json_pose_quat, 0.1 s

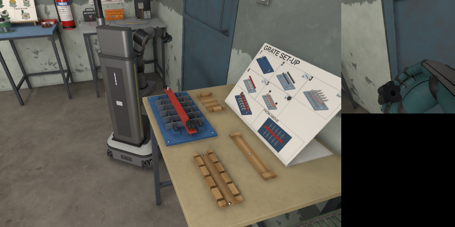R 479 -60 849, 48 56 -67, 76 -65 0, 27, tips 14 18 104, 20 58 105, 5 58 105. Base. Camera -1284 -801 1408, 77 30 -57, 37 -93 -1
{"arm": {"position": [0.479, -0.060, 0.849], "rotation": [0.169, -0.830, -0.383, -0.369], "gripper": 0.027, "thumb": [0.014, 0.018, 0.104], "index": [0.020, 0.058, 0.105], "middle": [0.005, 0.058, 0.105]}, "base": [0.000, 0.000, 0.000]}

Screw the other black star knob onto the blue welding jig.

{"arm": {"position": [0.478, -0.060, 0.873], "gripper": 0.012, "thumb": [0.015, 0.032, 0.101], "index": [0.019, 0.049, 0.103], "middle": [0.005, 0.052, 0.103]}}
